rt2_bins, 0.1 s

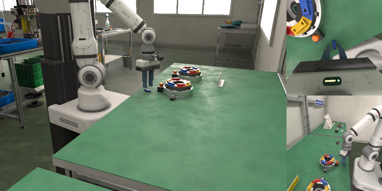R 277 144 36, 0 0 -100, -29 -96 0, 25. Base. Camera 848 -796 389, -50 79 -35, 84 54 1

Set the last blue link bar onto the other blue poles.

0 128 128 126 128 128 128 197 128 128 128
